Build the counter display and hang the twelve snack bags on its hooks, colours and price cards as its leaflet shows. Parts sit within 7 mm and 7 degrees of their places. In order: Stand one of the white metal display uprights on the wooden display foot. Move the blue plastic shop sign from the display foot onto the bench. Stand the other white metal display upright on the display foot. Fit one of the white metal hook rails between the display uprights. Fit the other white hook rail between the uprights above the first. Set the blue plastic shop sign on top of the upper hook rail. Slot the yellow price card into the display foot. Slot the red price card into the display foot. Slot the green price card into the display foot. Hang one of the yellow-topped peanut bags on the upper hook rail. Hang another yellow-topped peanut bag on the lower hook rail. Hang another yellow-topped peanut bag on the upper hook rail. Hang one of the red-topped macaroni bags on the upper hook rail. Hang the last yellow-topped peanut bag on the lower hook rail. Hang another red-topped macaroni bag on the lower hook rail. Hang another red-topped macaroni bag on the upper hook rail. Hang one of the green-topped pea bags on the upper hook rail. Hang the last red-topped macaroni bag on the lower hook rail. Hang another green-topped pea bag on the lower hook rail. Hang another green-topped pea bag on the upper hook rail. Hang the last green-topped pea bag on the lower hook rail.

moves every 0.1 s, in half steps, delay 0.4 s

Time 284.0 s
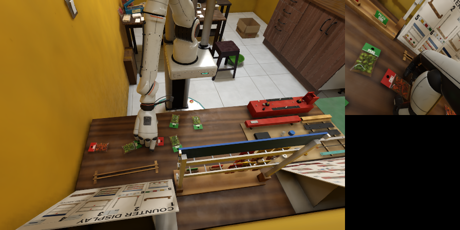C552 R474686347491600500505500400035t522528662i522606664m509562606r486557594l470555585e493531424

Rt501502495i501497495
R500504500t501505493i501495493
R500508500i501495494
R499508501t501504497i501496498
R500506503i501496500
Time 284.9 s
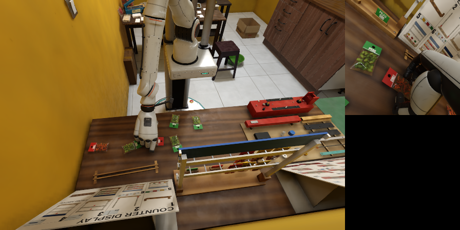C552 R474688346491600499505500400027t523533655i523599656m509562606r486557594l470555585e492532423

R501496501m500500495r500500496l501501496
R500490500t501506498i501495499m500500495r500500496l501501496
R500478500t501505497m500500496r500501496
R503466500m500500496r500501496l500501497
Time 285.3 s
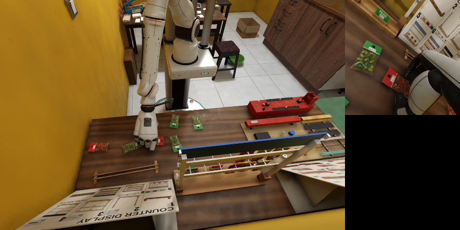C552 R474689346491600499505500400026t523532656i524597656m509562604r486557593l470555584e492533422

R519452491494506497500t501507497i501493498m500500496r500501496l500501497
R541442476491512490500m500500496r500501496l500501497
R566442462485520484500m500500496r500501496l500501497
R583446452480526478500m500501496l500501497
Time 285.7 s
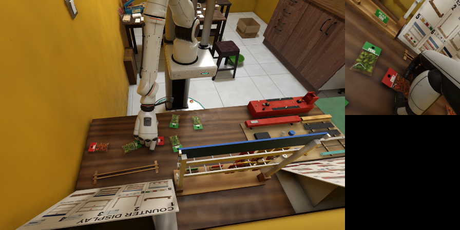C552 R474687346491600499505500400024t523534656i524597656m509562598r486557587l470557579e493531424

R593450451477530472500r499501497
R593450451476532471500m500502498r499502498
R591452455476534471500
R587452459475536469500
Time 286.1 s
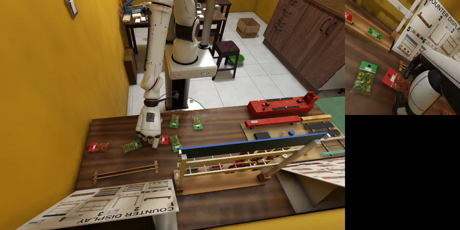C552 R480676342496600494498494400024t523534655i524597656m509562593r486558583l469558575e500525429

R581452467475538469500
R572454472475538469500
R566454480476540471500
R560456486477540469500
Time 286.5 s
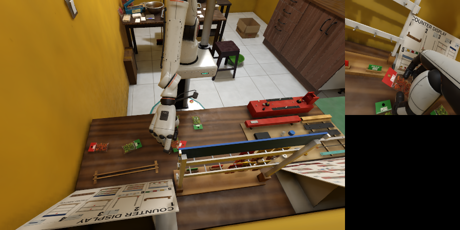C552 R504664329516595474468480407025t524534655i524597656m509564589r486560580l469559573e510522431

R554456494476540471500
R550458501476542471500
R546456506476540471500
R548454508475540469500
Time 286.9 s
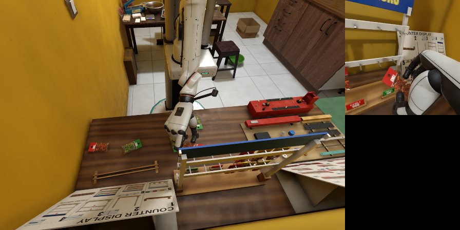C552 R519654322525585454441476423025t524534655i524597656m509564589r486560580l469559573e520521433

R551450502473538468500
R553450493475534469500
R545460472478524476500
R535476458484514482500
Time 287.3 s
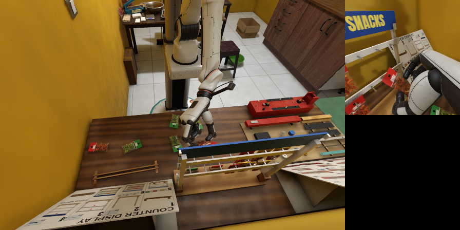C552 R531643320525569432415482450025t524534655i524597656m509564589r486560580l469559573e529520435

R519490467492508491500
R505494490497502497500
R499496501
hold
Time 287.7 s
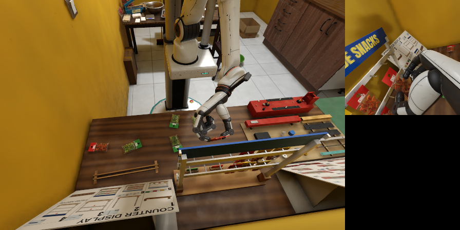C552 R543631318518547414402498479025t524534655i524597656m509564589r486560580l469559573e537521436

hold
hold
R497496503
hold
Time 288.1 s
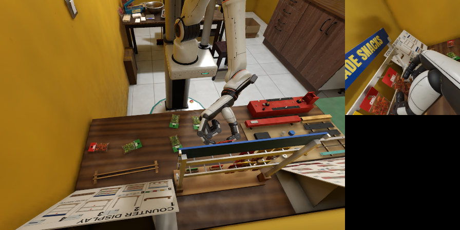C552 R546629314516544411402502483025t524534655i524597656m509564589r486560580l469559573e539523434

R497498503
hold
hold
hold
R500496503508510503500
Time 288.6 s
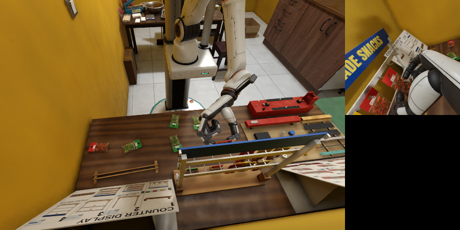C552 R546629314517543412402502482025t524534655i524597656m509564589r486560580l469559573e539523434

R501494504518518508500
R505492506522522510500
R505494506521522508500
R503498503513514505500
hold
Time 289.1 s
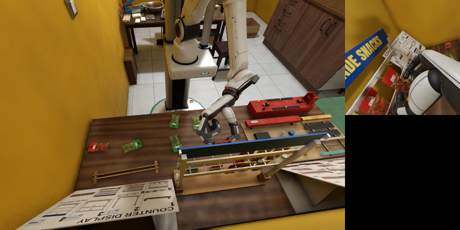C552 R545629314512547413401501487025t524534655i524597656m509564589r486560580l469559573e540523434

R499500501
hold
hold
hold
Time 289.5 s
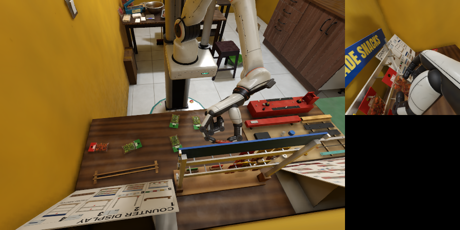C552 R545629315498558418400496499025t524534655i524597656m509564589r486560580l469559573e542524434

R497498494501500499500
R499500487504498499500
R498500486504498499500
R499500487501500499500
R499500487
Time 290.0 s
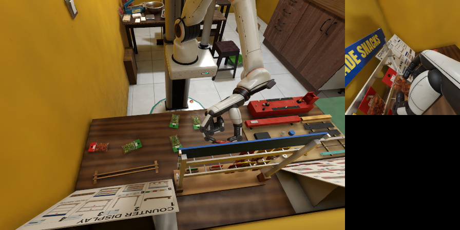C552 R546629315498558418400496499025t524534655i524597656m509564589r486560580l469559573e543524433

R499504484
R503502473
R503498465
R501496477
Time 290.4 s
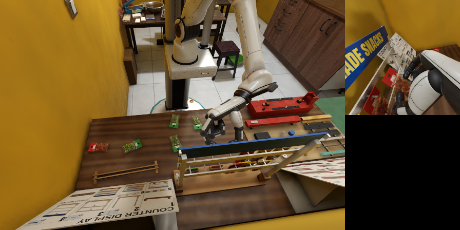C552 R546630311500560420400497499025t524534655i524597656m509564589r486560580l469559573e543525432

R499498493
hold
hold
Rt500503499i500496499
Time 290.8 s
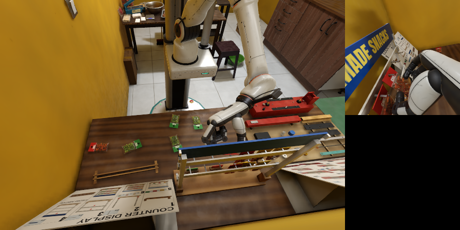C552 R547631305499560420400497499025t524534655i524597656m509564589r486560580l469559573e544528428

Rt499500500i500499500
Rt500499500i500501500
Rt500499500i500502500
Rt500498500i500502500
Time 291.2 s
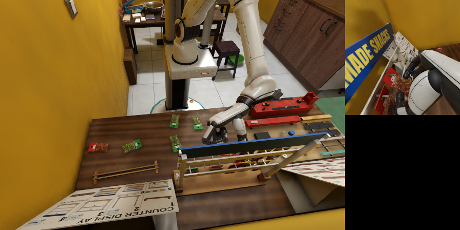C552 R547630305499560420400497499025t524534655i524597656m509564589r486560580l469559573e544528427

Rt500497501i500503499
Rt497496506i498506507m500498506r500500504l500499502
Rm500497510r500498505l501497508
Rt497499503m500498511r500496506l500499506
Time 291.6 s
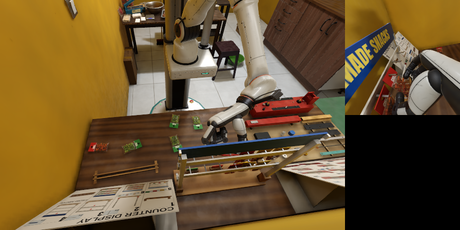C552 R547630305499560420400497499028t523533655i524599657m509564589r486560580l469559573e544528427

Rt499500502m500500509r500498507l500499503
Rr500499506l501500502
R498498504m499500503r500501505l501500502
R498494507t502499500m499500502r500500503l501500502
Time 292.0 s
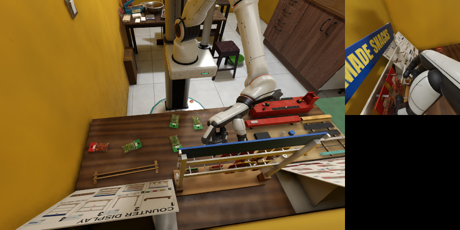C552 R547631305499560420400497499034t521528660i522605663m509561597r486559584l469557578e544528427

R498490513r500500503l500500502
R498484518l500500502
R499478525l500500502
R500478535503500500500
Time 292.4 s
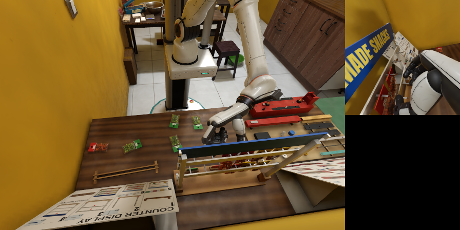C552 R547630305499560420400497499034t520528662i522605664m509562604r486557591l469557581e544528427

R499482550506500500500l501499501
R496508561514500503500l501499501
R492546569527500506500
R488572573536498507500
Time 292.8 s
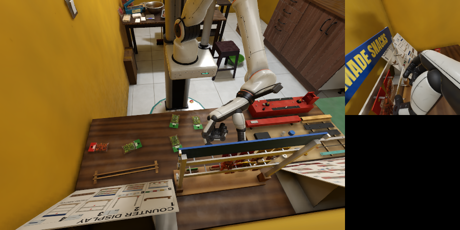C552 R547627309500560420400497498035t522528662i522605664m508562605r486557594l469557583e543526431

R485578576539498508500
R483574580541498506500
R483570583542496505500
R483566586542496502500
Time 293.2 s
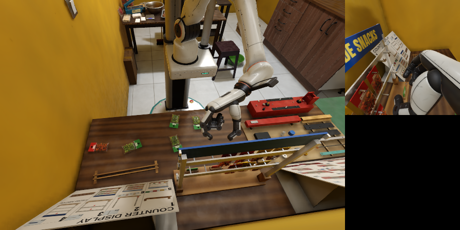C552 R546633323498571429400494497035t522528662i522605664m508562605r486557594l470556584e541522437

R483562588542496502500
R483560591544496501500
R483558594544498498500
R484554593543498496500
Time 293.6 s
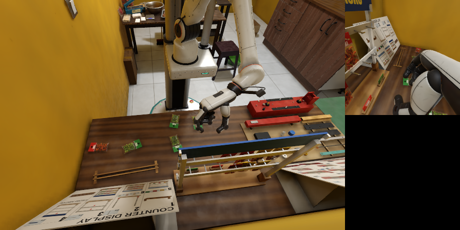C552 R543648340495586450401491493035t522528662i522605664m508562605r486557594l470556584e542522437

R486554594541498495500
R488552584537500493500
R490548566530502494500
R494536541520500495500
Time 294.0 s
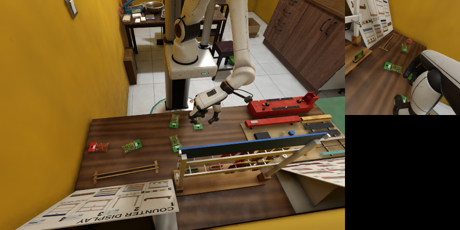C552 R539664363495598482401493487035t522528662i522605664m508562605r486557594l470556584e541522438

R496518517509500498500
hold
R499498501
hold
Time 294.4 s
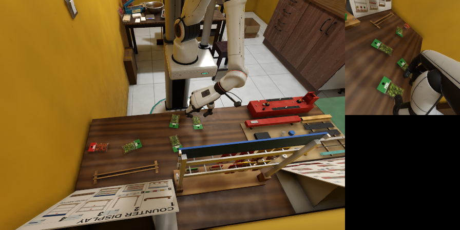C552 R536675381499600506401499486035t522528662i522605664m508562605r486557594l470556584e542523435

hold
hold
R499518501
R497536503
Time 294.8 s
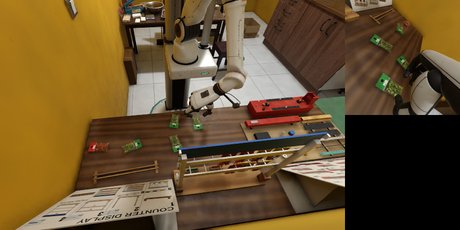C552 R536676382499600508401500486035t522528662i522605664m508562605r486557594l470556584e542524434

R499540501
R500534500500500500500
R499526501
R499516501
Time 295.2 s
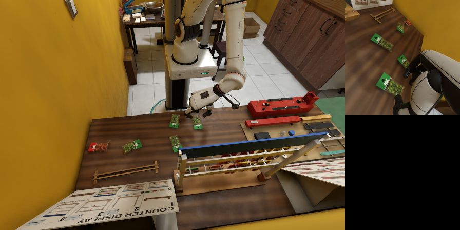C552 R536679382499600508401500486035t522528662i522605664m508562605r486557594l470556584e542525433

R499506501
hold
hold
R497504503t502505493i502496493
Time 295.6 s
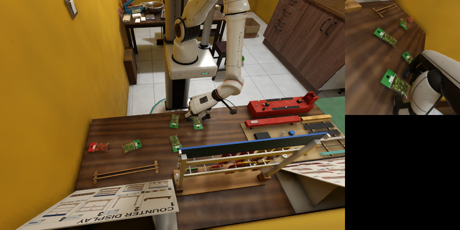C552 R536686382499600508401500486035t522528662i522605664m508562605r486557594l470556584e546530427

R497510503
R500510503t501504495i501496495
R500506503t500502499i500496499
R499502501t500502499
Ri501495500
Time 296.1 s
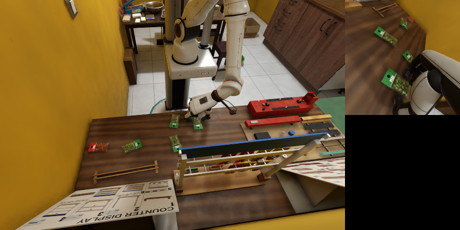C552 R536688382499600508401500486030t523531658i523602659m508562605r486557594l470556584e546530426

Rt499499502i500498499
Rt500502502i501497499m501500497r500501497l501500498
R500494500t500505501i501495498m501500495r500500496l501501496
R499488501r500500496
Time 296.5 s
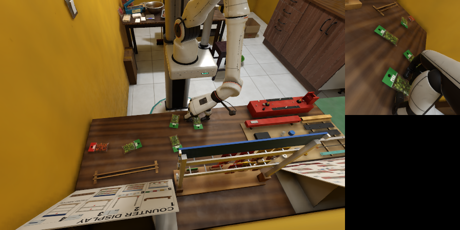C552 R536689382499600508401500486026t523533655i524599657m508562605r486557594l470556584e547531425

R499480501t501505497m500500495r500500496l501501496
R497472500i500495499m500500496r500500496l501501497
R496458484493498501500t501505497m500500496r500501496l500501497
R492446464484498504500t501507497i501493499m500500496r500501496l500501497
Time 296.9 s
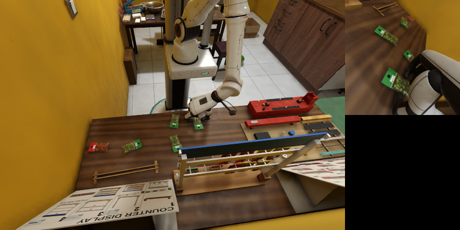C552 R536688382499600508401500486025t523533657i524597656m509562601r486557591l470556581e547531425

R487442441473496506500m500500496r500501496l500501497
R481442423463496507500m500500496r500501496l500501497
R478440417456496505500m500501496r499501496l500501497
R478436417452496503500
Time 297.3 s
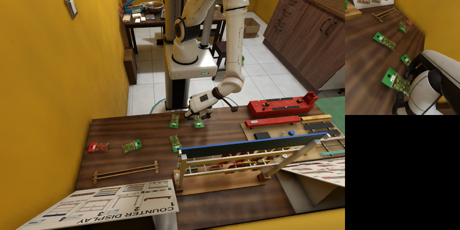C552 R536681379498600504401499485024t524534655i524597656m509562596r486558586l470558577e544527429

R482434421450498502500m500502498r499502498
R487432420448498499500
R489430423446498495500
R491428425447498492500
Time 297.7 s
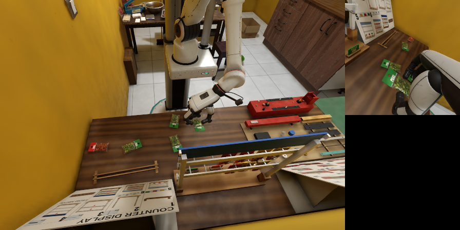C552 R533669363496598481402493484024t524534655i524597657m509562591r486559581l469559574e540523435

R495426426445496488500
R496428428448494485500
R496430425453494481500
R498436421456494478500
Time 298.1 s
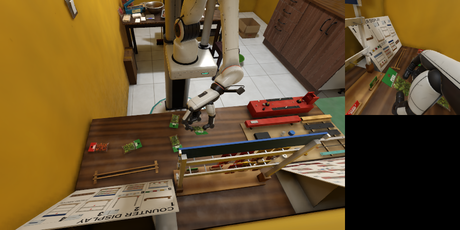C552 R530651342500582442402490486025t524534654i524597657m509564589r485560580l469559573e537520439

R498456426467496484500
R499476439479498492500
R500490465490498495500
R499498490496500498500
